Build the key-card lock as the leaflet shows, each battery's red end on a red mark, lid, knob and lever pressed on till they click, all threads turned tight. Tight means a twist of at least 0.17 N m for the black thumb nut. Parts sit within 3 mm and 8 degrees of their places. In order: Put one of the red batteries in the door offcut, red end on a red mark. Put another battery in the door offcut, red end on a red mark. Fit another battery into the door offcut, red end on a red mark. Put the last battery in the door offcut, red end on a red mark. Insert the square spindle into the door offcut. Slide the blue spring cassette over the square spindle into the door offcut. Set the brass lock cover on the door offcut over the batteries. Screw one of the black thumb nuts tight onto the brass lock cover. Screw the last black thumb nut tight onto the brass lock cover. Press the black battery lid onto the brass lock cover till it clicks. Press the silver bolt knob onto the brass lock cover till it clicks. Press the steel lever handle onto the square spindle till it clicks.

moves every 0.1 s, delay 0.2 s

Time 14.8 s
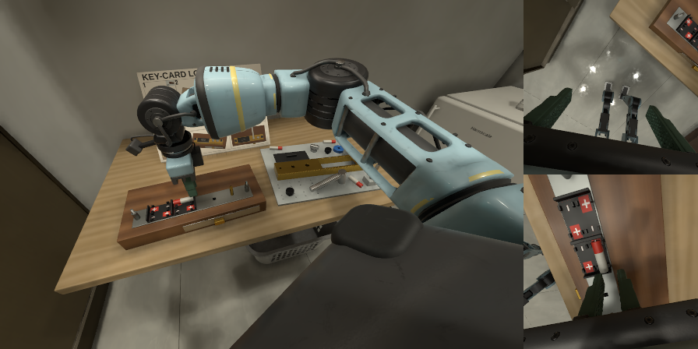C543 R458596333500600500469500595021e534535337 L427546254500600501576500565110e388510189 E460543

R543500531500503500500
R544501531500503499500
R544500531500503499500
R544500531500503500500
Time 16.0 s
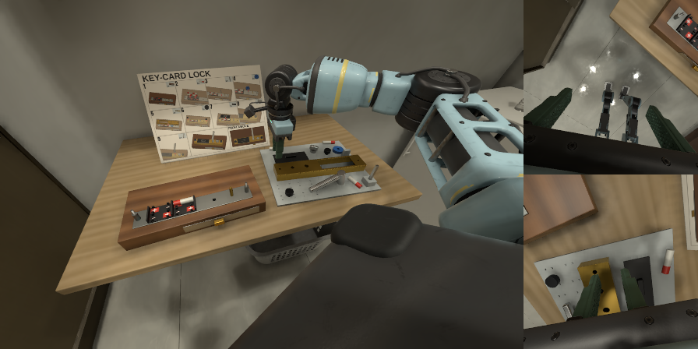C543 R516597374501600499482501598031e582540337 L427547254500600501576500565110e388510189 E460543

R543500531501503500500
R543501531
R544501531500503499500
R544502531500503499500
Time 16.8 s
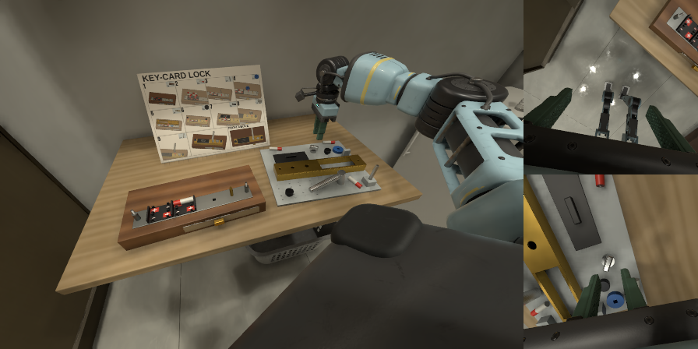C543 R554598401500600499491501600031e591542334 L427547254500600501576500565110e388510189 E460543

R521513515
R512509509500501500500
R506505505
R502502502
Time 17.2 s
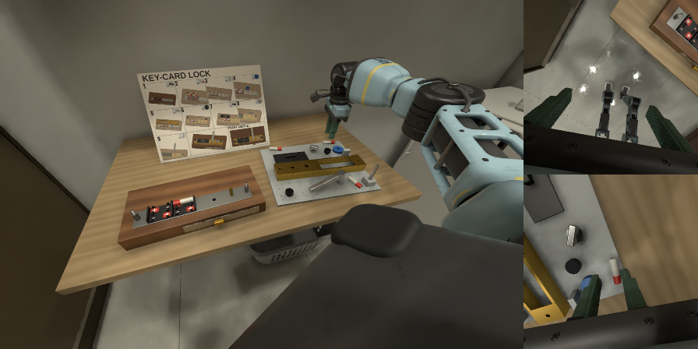C543 R568603410500600499494501600031e585545336 L427547254500600501576500565110e388510189 E460543

hold
hold
R500509500501501500500
R499517500501502500500
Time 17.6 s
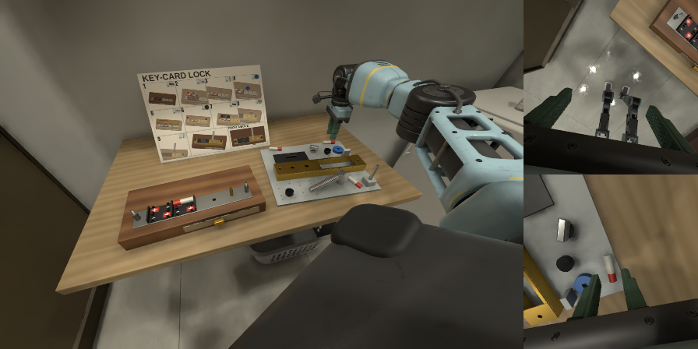C543 R569605412500600499495501600031e584546337 L427547254500600501576500565110e388510189 E460543

R500518500500502500500
R499515500
R500509500
R500503500
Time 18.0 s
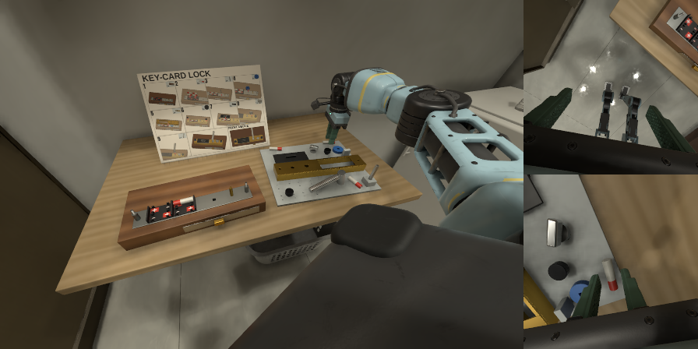C543 R569611412500600500497500600031e584548336 L427547254500600501576500565110e388510189 E460543

hold
R500499500500500500469
hold
R500500500
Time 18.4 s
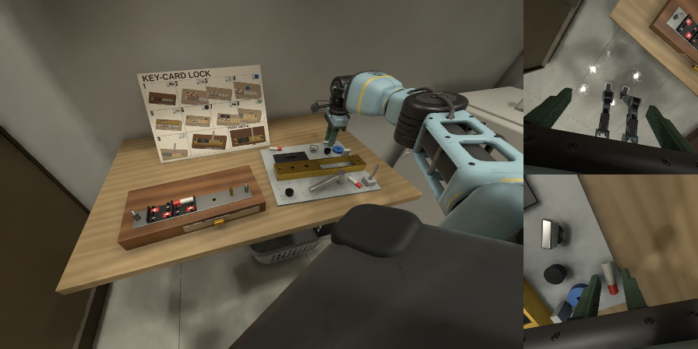C543 R569613412500600500497500600031e583549337 L427547254500600501576500565110e388510189 E460543

hold
hold
hold
R499493499
R495485497
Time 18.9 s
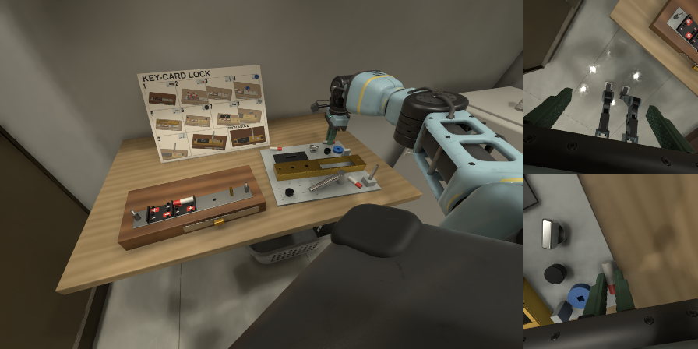C543 R569613412500600500497500600013e583549337 L427547254500600501576500565110e388510189 E460543

R485476489500499500500e513486496
R475471481500497500500e518483493
R468469475500497500500
R464471472500497500500
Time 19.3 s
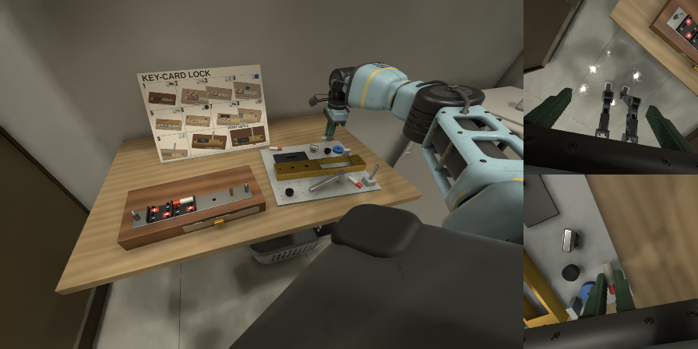C543 R565605408500600500496500600013e587545335 L427547254500600501576500565110e388510189 E460543

R461477470499497500500
R459482469499497500500
R457488468500497500500
R457493467500497500500
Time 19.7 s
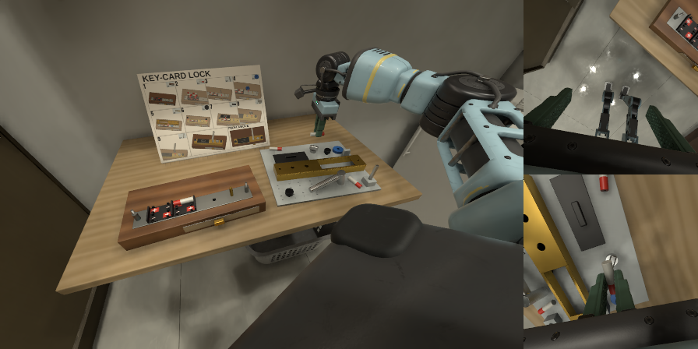C543 R549594396501600500491500600013e592541333 L427547254500600501576500565110e388510189 E460543

R456496467499497501500e491495503
R456499466499497501500e487495505
R455500466500497500500e484496506
R456501467500497500500e481494506
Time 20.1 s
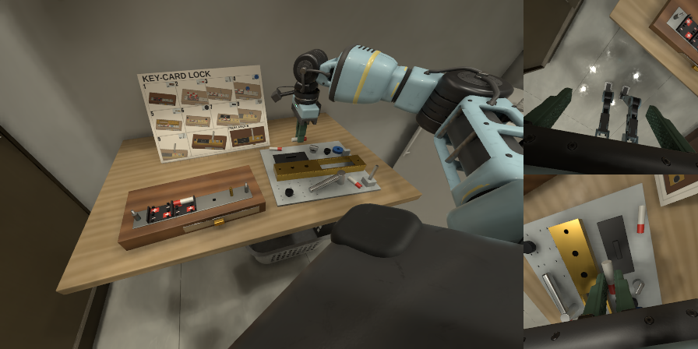C543 R530591381501600500487500599013e590539334 L427547254500600501576500565110e388510189 E460543

R456499467499496501500e478495507
R457500466499497500500e475496507
R456500466500497500500e471495507
R456500467500497500500e469495506
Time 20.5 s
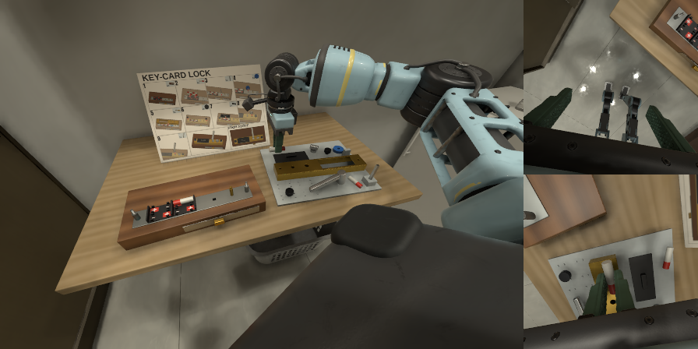C543 R511590366501600500481500598013e582537336 L427546254500600501576500565110e388510189 E460543

R456500467500497500500e466495505
R456500467500497501500e464497504
R456500466500497501500e463496502
R457501466499497500500e460496500
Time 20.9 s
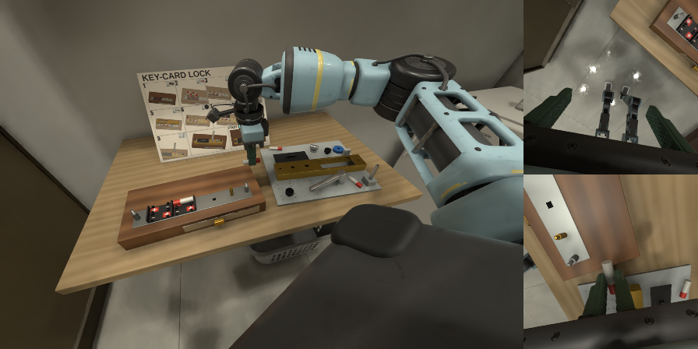C543 R491590352501600501477500597013e568534339 L427546254500600501576500565110e388510189 E460543

R456500467500497500500e459497498
R456501466500497500500e457496495
R457504467500497500500
R460507468500497500500
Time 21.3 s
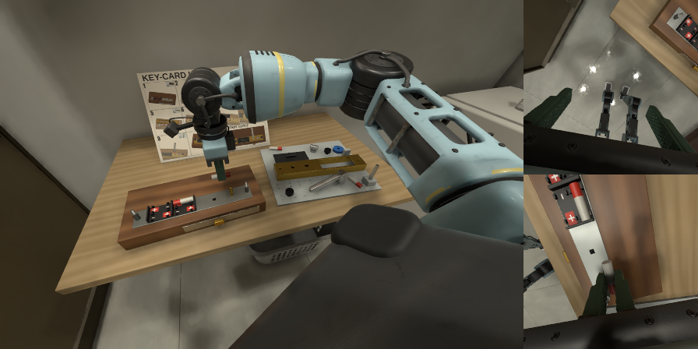C543 R472591337501600501473500596013e550533339 L427546254500600501576500565110e388510189 E460543

R465508473500497501500
R473511479500497501500
R482510487
R490507493
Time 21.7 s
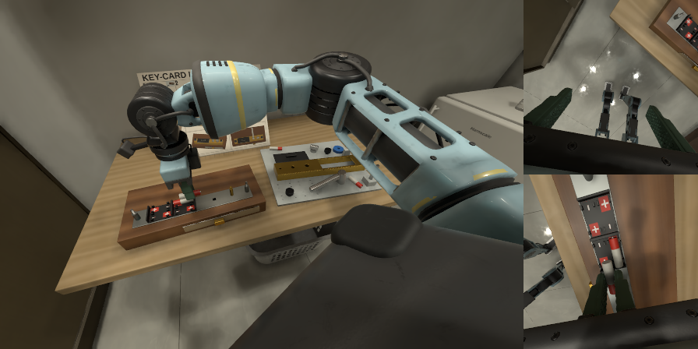C543 R456594324501600501468500595013e532533335 L427546254500600501576500565110e388510189 E460543

R496504497
hold
hold
hold
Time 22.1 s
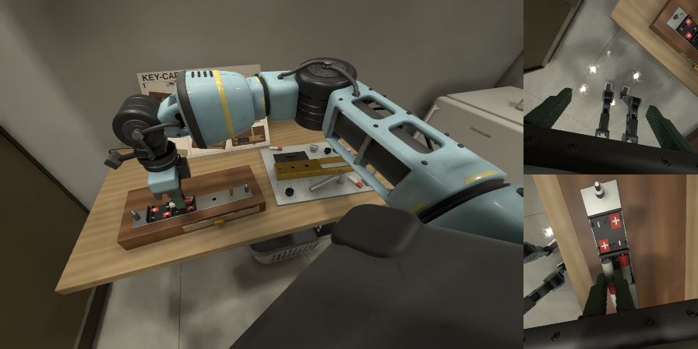C543 R451596321501600501468500595013e526535334 L427546254500600501576500565110e388510189 E460543

R500506500
R500513500
R501514500
R500510500499500500500
R500505500
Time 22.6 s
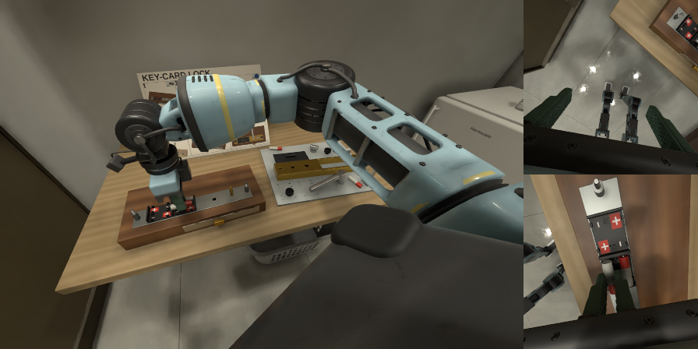C543 R451599321501600501468499595013e526536334 L427546254500600501576500565110e388510189 E460543

R500502500
hold
hold
R500501500500500500510
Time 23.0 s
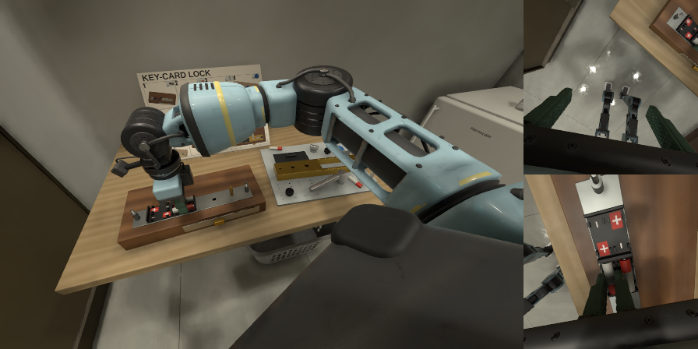C543 R452602321501600500468500595013e526538334 L427546254500600501576500565110e388510189 E460543

R500501499500500500503
R500498499
R499492502
R504487506
R513487515500502500500
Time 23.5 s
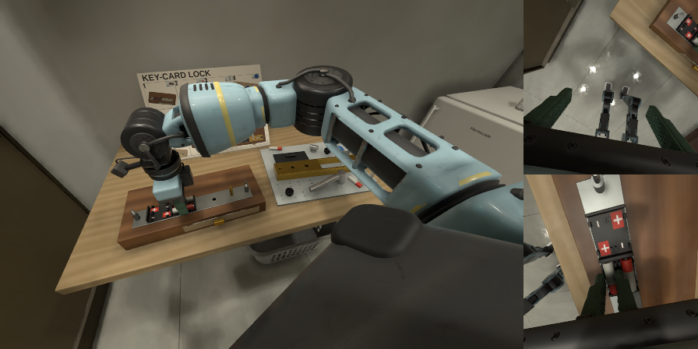C543 R452602321501600500468500595016e526538334 L427546254500600501576500565110e388510189 E459543

R522491527500504500500
R529496538500505500500e532495510
R534499543500506500515
R535500544500506500500
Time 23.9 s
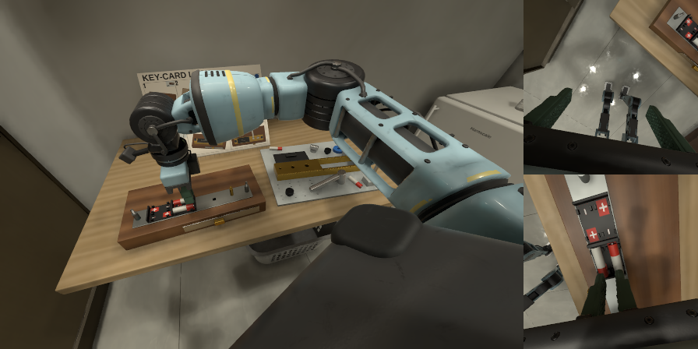C543 R457597328501600500470500596016e532536336 L427546254500600501576500565110e388510190 E460543

R535501544500506500500
R535500544500506500500
R535500544500506499500
R534500543500506499500
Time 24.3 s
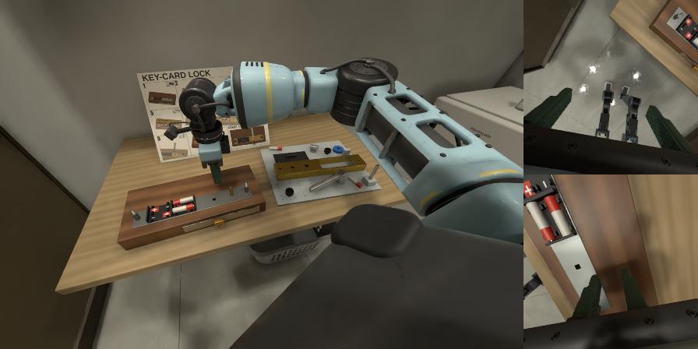C543 R472597346500600500479500598031e548536339 L427546254500600501576500565110e388510189 E460543

R534500543500507500500e520500501
R534500544501507500500e518498500
R535500544501506500500
R535502543500506500500
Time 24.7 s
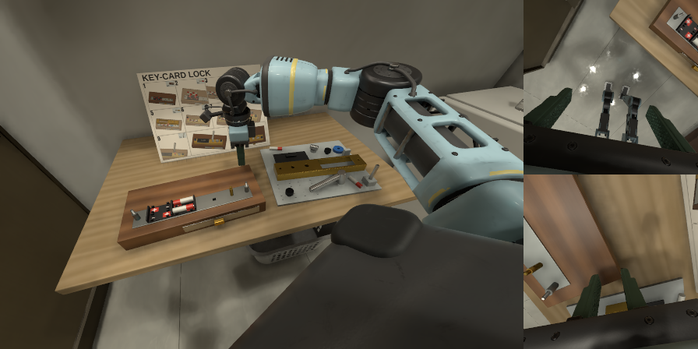C543 R487597366501600499489501599031e559538340 L427546254500600501576500565110e388510189 E460543

R534505543500506500500
R533509542500506500500
R530512537500506500500
R524515530501505499500
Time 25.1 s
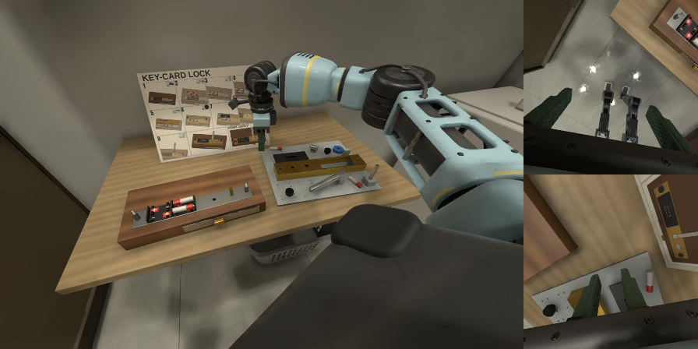C543 R502598385500600499498501600031e564539340 L427546254500600501576500565110e388510189 E460543

R517513522501504499500
R510510514
R505506507
hold
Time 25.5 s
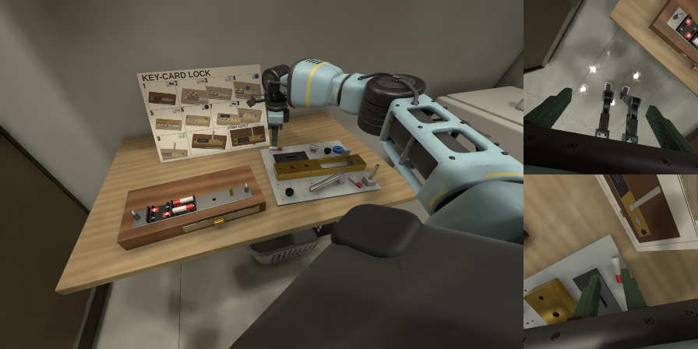C543 R513603398501600499506501600031e562543340 L427546254500600501576500565110e388510189 E460543

hold
hold
R499508500500501501500
R499516500500502501500
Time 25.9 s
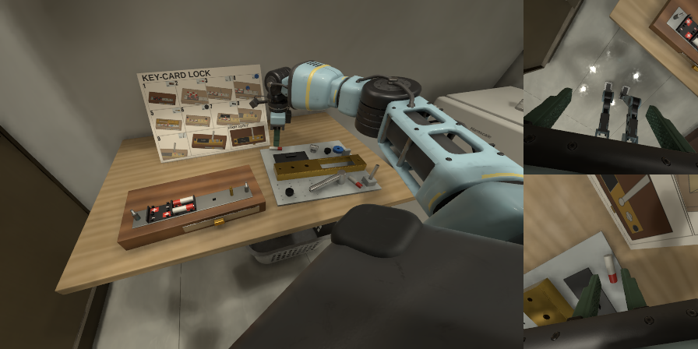C543 R514605400501600499506501600031e562544341 L427546254500600501576500565110e388510189 E460543

R500518500
R500515500
R500508500
hold
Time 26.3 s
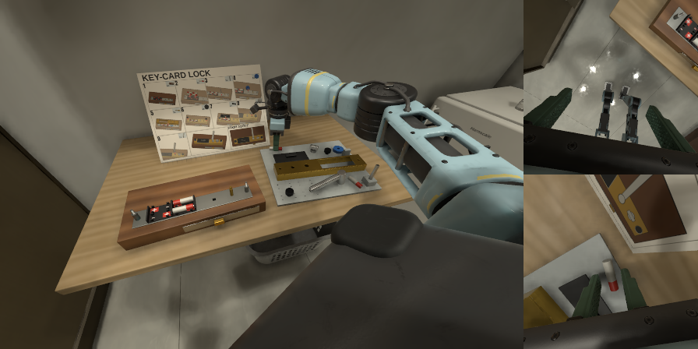C543 R514611400500600499508501600031e562546341 L427546254500600501576500565110e388510189 E460543

R500500500
R500500500500500500469
hold
hold
hold
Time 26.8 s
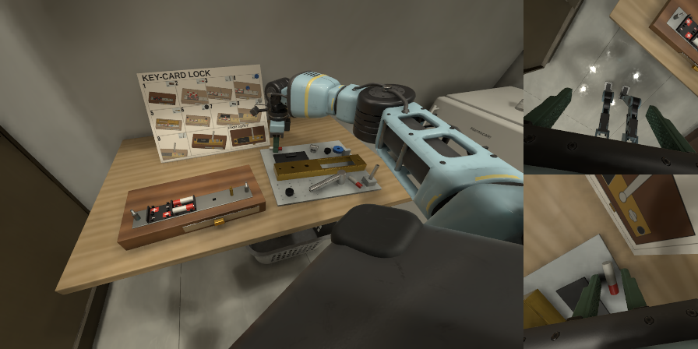C543 R514612400500600499508501600027e561547341 L427546254500600501576500565110e388510189 E460543

hold
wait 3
R499493499
R497485496500499500500
R488477487500498500500
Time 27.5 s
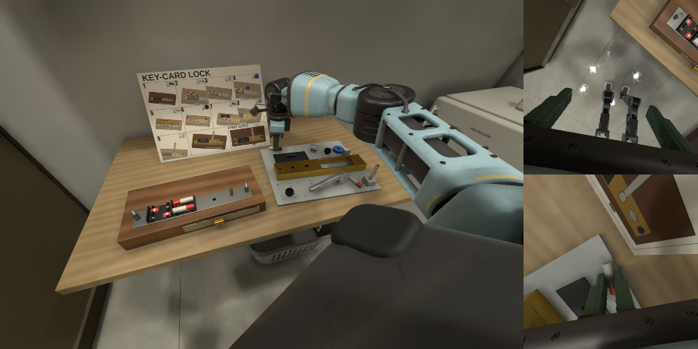C543 R514612400500600499508501600013e561547341 L427546254500600501576500565110e388510189 E460543

R478472476500496500500e504481499
R471471469500495500500e501481499
R468474465500495500500
R466481463500494500500
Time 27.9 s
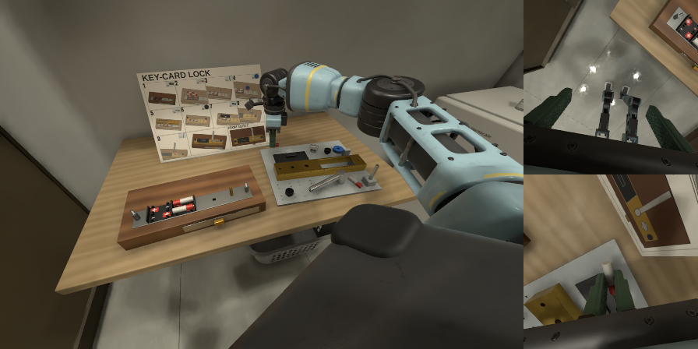C543 R509603394500600500505500600013e563542340 L427546254500600501576500565110e388510189 E460543

R464486461499494500500
R463492460499494500500
R463496459500495500500
R463499459500495500500
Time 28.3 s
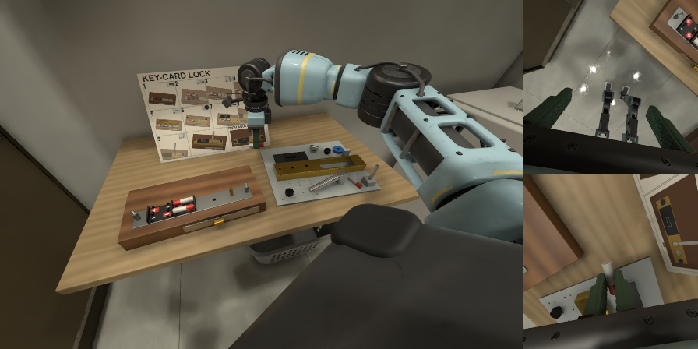C543 R494595378500600500496500600013e561537340 L427547254500600501576500565110e388510189 E460543

R463500460499494500500e476495499
R462500460499494500500e472496496
R462500460500495500500e470497496
R463501459500495500500e470497494
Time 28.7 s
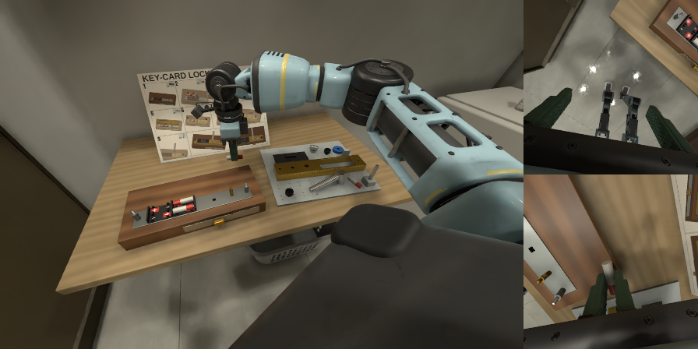C543 R478594361501600500488500599013e551536340 L427547254500600501576500565110e388510189 E460543

R463499459500495501500
R463500459500494500500
R463500460500494500500
R463501460499495500500
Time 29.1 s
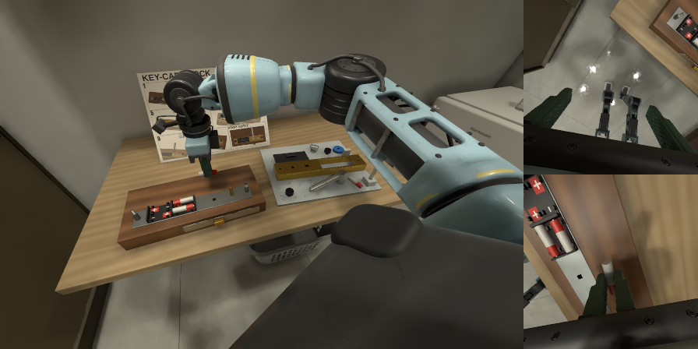C543 R462593343501600500480500598013e538534337 L427546254500600501576500565110e388510189 E460543

R465503462499495500500
R470504467500495501500
R476505474500496501500
R484505482
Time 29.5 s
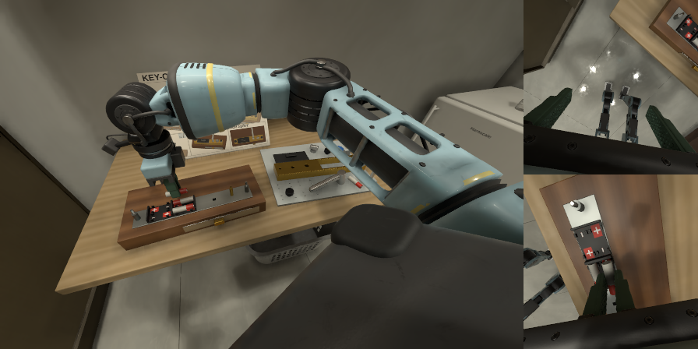C543 R446594325501600499472501596013e521535331 L427546254500600501576500565110e388510189 E460543

R491505489500499500500
R496503496
hold
hold
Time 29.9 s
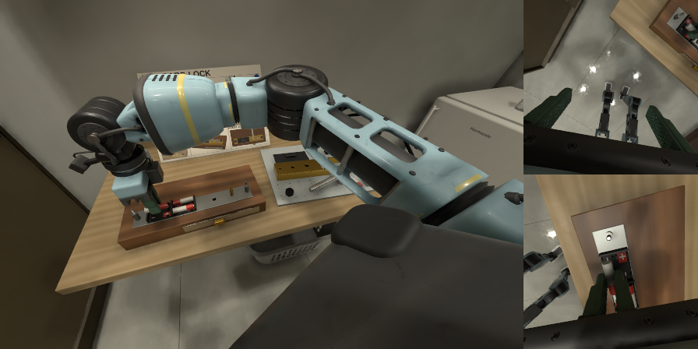C543 R438596317501600500468501595013e513536327 L427546254500600501576500565110e388510189 E460543

hold
R501507500
R501513500
R500514500e500503500
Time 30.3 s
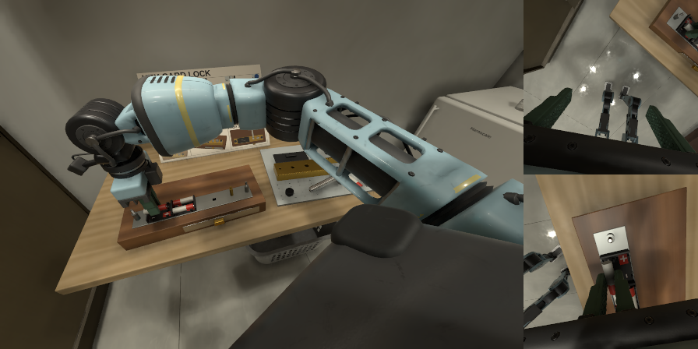C543 R438597317501600500468500595013e513536327 L427546254500600501576500565110e388510189 E460543

R500510500
R500505500
R500502500
hold
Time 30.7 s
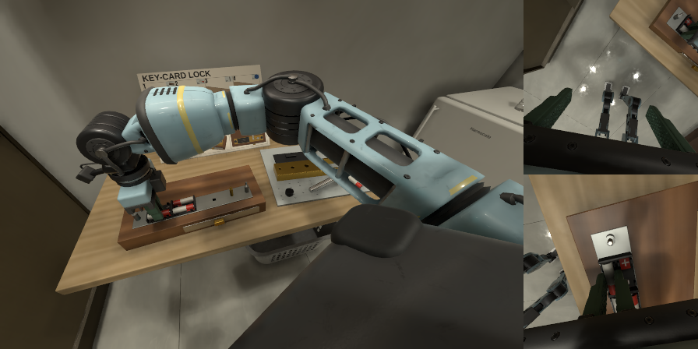C543 R438602317501600500468500595013e513538327 L427547254500600501576500565110e388510189 E460543

hold
R500500500500500500510
R500500500500500500508
hold
hold
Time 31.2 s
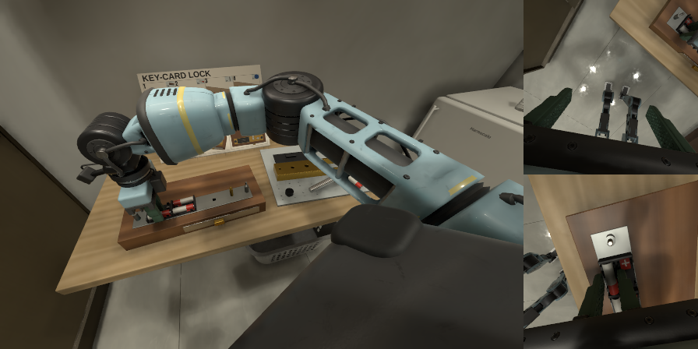C543 R438602317501600500468500595021e513539327 L427547254500600501576500565110e388510189 E460543

R500496500
R500489500
R506481502500496500500
R516474505500490500500
R530476509500485500500
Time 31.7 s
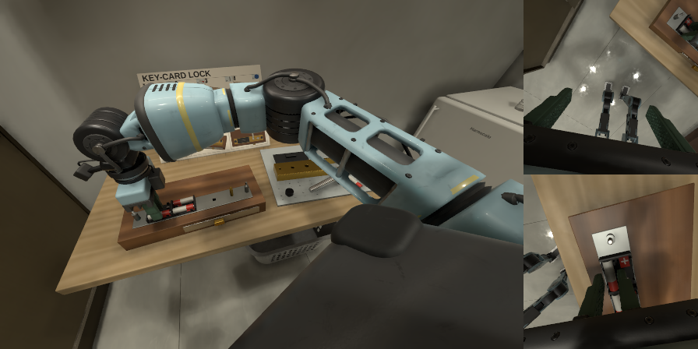C543 R438599317501600500467500594021e513538327 L427547254500600501576500565110e388510189 E459543

R544486512500483500500
R552495515500482500504
R554499515500482500500
R554500515500483500500
